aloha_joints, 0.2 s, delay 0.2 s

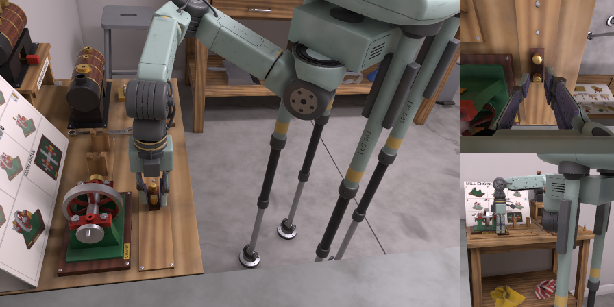R joints 70 109 -86 117 -71 84 170, 647 -66 41, 0 0 -100, -84 54 0, 27. Torso joints 590. Base. Camera 955 425 666, -56 -51 -65, -73 68 9
[1.215, 1.909, -1.508, 2.039, -1.241, 1.472, 2.964, 0.22, 0.590, 0.000, 0.000, 0.000]

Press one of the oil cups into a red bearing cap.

[1.216, 1.908, -1.511, 2.041, -1.244, 1.470, 2.966, 0.00, 0.590, 0.000, 0.000, 0.000]
